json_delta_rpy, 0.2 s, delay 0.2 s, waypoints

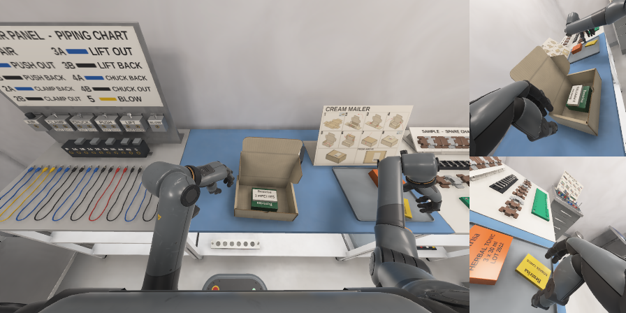R 414 -686 938, 4 -2 -100, -40 -92 0, 74, tips 17 1 124, 28 91 125, 6 92 124, -17 92 121. L 402 39 1053, 14 -16 -98, -64 74 -21, 21, tips 17 -28 124, 25 -65 125, 6 -66 125, -14 -66 121. Base. Head 0 49. Camera 129 0 1516, 66 0 -75, 0 -100 0

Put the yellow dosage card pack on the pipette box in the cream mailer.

{"right": {"position": {"x": 1.4, "y": -25.5, "z": -35.0}, "rotation": {"roll": -1.5, "pitch": 1.0, "yaw": -2.5}, "thumb": {"thumb_x": 0.1, "thumb_y": 0.1, "thumb_z": 0.0}, "index": {"index_x": 0.4, "index_y": 0.1, "index_z": 0.0}, "middle": {"middle_x": 0.0, "middle_y": 0.2, "middle_z": 0.0}, "ring": {"ring_x": -0.4, "ring_y": 0.2, "ring_z": 0.0}}, "left": {"position": {"x": 0.8, "y": 0.4, "z": -0.7}, "rotation": {"roll": -0.1, "pitch": 0.0, "yaw": -0.4}, "thumb": {"thumb_x": -0.1, "thumb_y": -0.1, "thumb_z": 0.0}, "index": {"index_x": 0.2, "index_y": -0.2, "index_z": 0.0}, "middle": {"middle_x": 0.0, "middle_y": -0.1, "middle_z": 0.1}, "ring": {"ring_x": 0.2, "ring_y": -0.9, "ring_z": -0.5}}, "base": {"forward": -0.3, "left": 0.0, "turn_left": 0.0}, "head": {"pan": -0.1, "tilt": 0.0}}
